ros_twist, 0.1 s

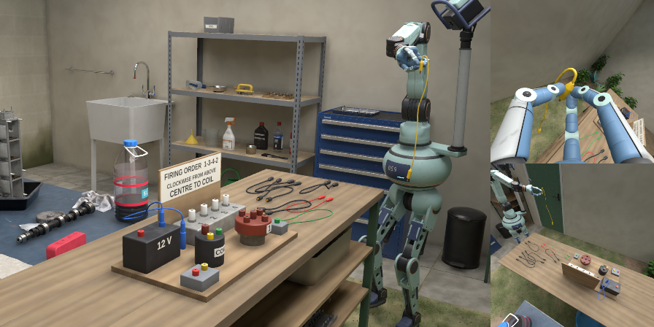R 498 359 1404, 48 84 -24, 87 -50 -2, 6, tips 0 -21 146, 5 2 146, -6 2 146. Base. Camera 2210 1631 1491, -57 -79 -24, -81 58 3

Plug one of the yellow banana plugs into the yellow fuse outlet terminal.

twist: {linear: {x: 0.000, y: 0.000, z: 0.000}, angular: {x: 0.00, y: 0.00, z: 0.00}}
gripper: {position: 0.011}
thumb: {thumb_x: 0.000, thumb_y: 0.000, thumb_z: 0.000}
index: {index_x: 0.000, index_y: 0.000, index_z: 0.000}
middle: {middle_x: 0.000, middle_y: 0.000, middle_z: 0.000}
cmd_vel: {linear: {x: -0.066, y: 0.154}, angular: {z: -0.24}}
